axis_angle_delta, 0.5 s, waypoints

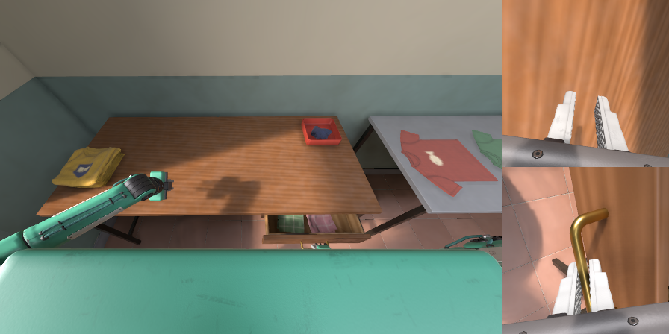R 271 -289 691, 55 0 -83, 83 1 55, 10. L 506 366 865, 53 0 -85, 85 0 53, 22. Base. Head 0 54. Camera 124 0 1538, 58 0 -81, 0 -100 0

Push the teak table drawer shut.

right position: 5.7 0.0 0.1; rotation: 0.10 -0.94 -0.32 2.4; gripper: 0.5
left position: 0.0 0.0 0.0
base: 0.0 0.0 0.0
